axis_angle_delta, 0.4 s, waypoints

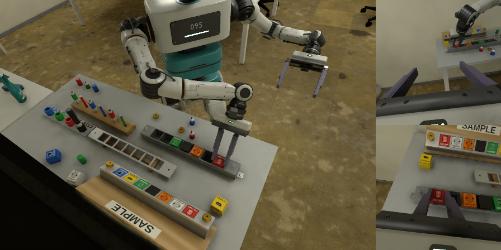R 567 -67 55, 44 -47 -76, -74 -67 -1, 39. L 423 319 148, 64 -70 -32, -74 -67 -1, 128. Base. Camera 949 -246 771, -63 12 -77, 30 95 -9

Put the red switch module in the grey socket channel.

right position: -0.1 -0.2 0.5; rotation: 0.04 0.15 -0.99 0.3; gripper: 5.4
left position: 0.0 0.0 0.0
base: 0.0 0.0 0.0
